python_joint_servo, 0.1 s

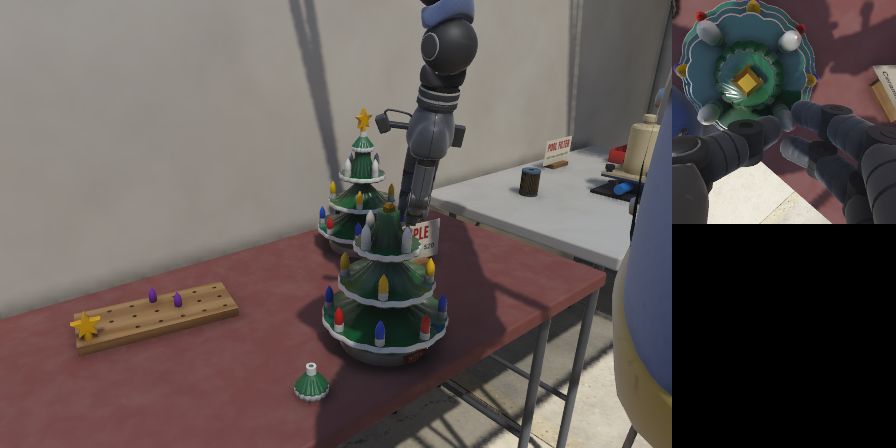R joints 104 65 -126 137 -69 -25 -141, 521 -381 977, 18 -7 -98, 46 -88 15, 2, tips 0 -13 175, 15 15 178, -15 8 176. Torso joints 841. Base. Camera 157 336 1268, 55 -75 -37, -81 -59 0
arm.servo_j([1.812, 1.136, -2.207, 2.384, -1.199, -0.428, -2.460])
arm.gripper.move(0.002)
arm.move_thumb(0.000, -0.013, 0.175)
arm.move_index(0.015, 0.015, 0.178)
arm.move_middle(-0.015, 0.008, 0.176)
torso.move(0.841)
base.move(0.000, 0.000, 0.000)

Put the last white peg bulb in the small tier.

arm.servo_j([1.803, 1.137, -2.208, 2.380, -1.190, -0.438, -2.467])
arm.gripper.move(0.000)
arm.move_thumb(0.000, -0.009, 0.173)
arm.move_index(0.015, 0.007, 0.176)
